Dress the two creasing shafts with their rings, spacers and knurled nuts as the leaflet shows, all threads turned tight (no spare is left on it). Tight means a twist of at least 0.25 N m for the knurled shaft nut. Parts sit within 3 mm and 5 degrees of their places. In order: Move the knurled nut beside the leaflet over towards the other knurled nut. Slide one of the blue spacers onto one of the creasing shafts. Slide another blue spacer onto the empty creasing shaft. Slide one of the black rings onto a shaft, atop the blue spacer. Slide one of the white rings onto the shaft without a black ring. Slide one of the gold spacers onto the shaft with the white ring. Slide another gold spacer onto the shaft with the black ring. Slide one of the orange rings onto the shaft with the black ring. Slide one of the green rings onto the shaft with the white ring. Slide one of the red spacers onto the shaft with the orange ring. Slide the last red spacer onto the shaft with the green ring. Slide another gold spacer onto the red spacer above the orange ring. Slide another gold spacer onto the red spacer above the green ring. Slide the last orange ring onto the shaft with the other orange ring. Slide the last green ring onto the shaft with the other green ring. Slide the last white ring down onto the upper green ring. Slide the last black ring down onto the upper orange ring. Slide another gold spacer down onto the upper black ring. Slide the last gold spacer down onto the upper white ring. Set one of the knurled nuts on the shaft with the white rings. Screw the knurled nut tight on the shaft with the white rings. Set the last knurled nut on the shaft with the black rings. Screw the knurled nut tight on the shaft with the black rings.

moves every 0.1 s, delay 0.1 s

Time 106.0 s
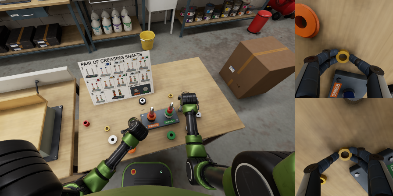C559 R560712363500600501474501403024t500480644i512521646m488522646e554657259 L480712319499600501458499591024t500520643i512479646m488478645e433657236 E500558

R500492499 L500493499
R500483499 L500484500
R500468499 L502468501500502500500
R500456500 L504455502500504500500
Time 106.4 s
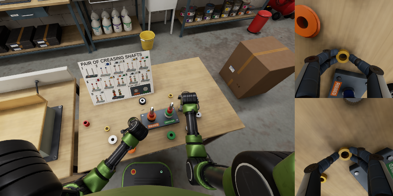C559 R560710363500600501474501403024t500480644i512521646m488522646e554657259 L480710319499600501458499591023t500520644i512479646m488479646e433657236 E500558

R500457499 L508444505500508500500
R500467499 L512439508500511500500
R500482499 L514437510500513500500
R500491499 L515437511500514500500
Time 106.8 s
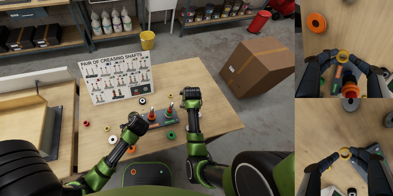C559 R560696363500600501474501403024t500480644i512521646m488522646e554657260 L483693320500600502465499594023t500520644i512479646m488479646e435657239 E500558

L517438512500514500500
L518439513500515500500
L523443516500517500500
R500500499 L528449521500518500500
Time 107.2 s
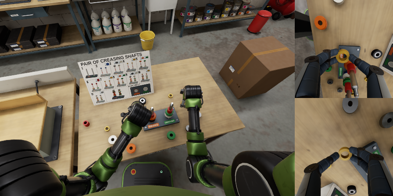C559 R560694363500600501474501403024t500480644i512521646m488522646e554657261 L488672325500600502481498598023t500520644i512479646m488479646e444658248 E500558

L535462526500518500500
L538476529500516500500
L533490525500512500500
L524498518500508500500
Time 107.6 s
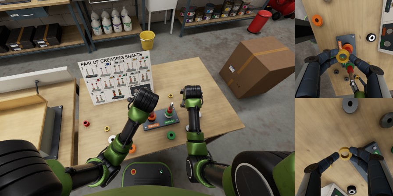C559 R560694363500600501474501403024t500480644i512521646m488522646e554657261 L499658333500600501502499600023t500520644i512479646m488479646e456656263 E500558

L512501509
hold
hold
hold
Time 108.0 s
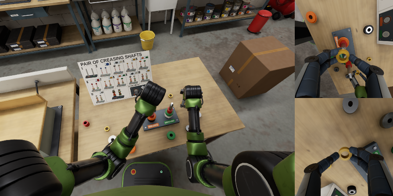C559 R560694363500600501474501403024t500480644i512521646m488522646e554657260 L505657338500600501509499600023t500520644i512479646m488479646e460654267 E500558

Rm500487496
L500501499
L499505499499500500500
L499511499498500501500
